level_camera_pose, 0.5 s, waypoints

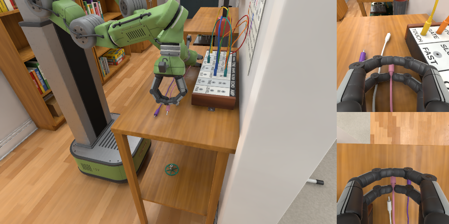R -16 362 506, -8 94 -33, -97 0 23, 0, tips 19 -5 131, 18 4 131, -18 9 131, -18 -8 131. L 107 404 925, 36 53 77, 90 0 -43, 0, tips 18 5 131, 18 -5 132, -18 -12 131, -18 6 130. Base. Camera 1183, -3 61 79, 100 4 0
R496590377492594467403500523000t500500500i500500500m500500500r500500500 L527601481536553577590500457000t500500500i500500500m500500500r500500500 B500500500

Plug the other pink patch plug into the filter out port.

R496590378491595469404500529000t500519484i500471474m500473477r500528477 L527597483531562573593498462000t500481483i500530472m500529478r500473477
